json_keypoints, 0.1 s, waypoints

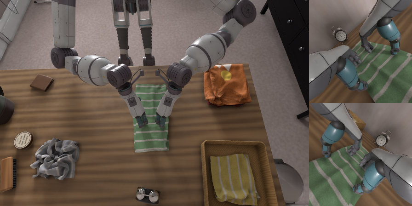R 679 107 801, 0 3 -100, 93 37 1, 76, tips 21 10 153, 30 106 155, 5 107 154. L 677 227 801, -1 -4 -100, -94 34 -1, 76, tips 21 -10 153, 30 -106 155, 6 -106 154. Base. Camera 989 235 1641, -41 -6 -91, -2 100 -6
{"right": {"points": [678.7, 103.2, 921.2, 634.2, 89.3, 800.7, 723.3, 125.0, 801.9], "thumb": [21.3, 9.8, 153.5], "index": [30.1, 105.8, 154.8], "middle": [5.4, 106.7, 154.4]}, "left": {"points": [677.8, 231.9, 920.5, 632.3, 243.7, 800.2, 722.2, 211.3, 800.9], "thumb": [21.0, -10.1, 153.3], "index": [29.9, -106.0, 154.6], "middle": [5.7, -106.1, 154.1]}, "base": [0.0, 0.0, 0.000]}

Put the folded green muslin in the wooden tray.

{"right": {"points": [678.9, 102.4, 917.3, 634.3, 88.8, 796.7, 723.3, 125.5, 798.0], "thumb": [21.3, 9.9, 152.4], "index": [30.1, 105.7, 154.8], "middle": [5.4, 106.8, 154.4]}, "left": {"points": [678.3, 232.1, 916.7, 631.7, 244.0, 796.5, 722.9, 211.1, 797.0], "thumb": [21.1, -10.0, 153.3], "index": [29.8, -106.3, 154.6], "middle": [5.8, -106.4, 154.3]}, "base": [-0.2, -0.2, 0.000]}
